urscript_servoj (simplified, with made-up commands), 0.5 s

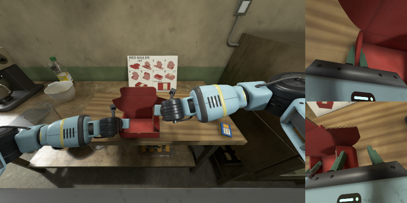R joints 108 24 -108 115 -135 75 -77, 502 -59 1015, 66 4 -75, 0 -100 -6, 65. L joints 77 44 -90 117 -156 73 -97, 504 175 919, 67 -1 -74, -1 -100 1, 9. Torso joints 497. Base. Head 0 42. Camera 124 0 1428, 74 0 -67, 0 -100 0
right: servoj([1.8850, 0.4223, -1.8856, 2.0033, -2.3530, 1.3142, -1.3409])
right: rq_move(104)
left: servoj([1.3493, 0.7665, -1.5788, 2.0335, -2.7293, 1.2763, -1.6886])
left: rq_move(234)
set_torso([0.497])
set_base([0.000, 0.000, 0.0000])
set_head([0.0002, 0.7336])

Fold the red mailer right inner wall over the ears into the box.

right: servoj([1.8093, 0.2604, -1.9331, 1.8790, -2.4347, 1.3634, -1.2905])
right: rq_move(107)
left: servoj([1.3433, 0.7656, -1.5835, 2.0344, -2.7523, 1.2756, -1.6817])
left: rq_move(255)
set_base([0.000, 0.000, 0.0001])
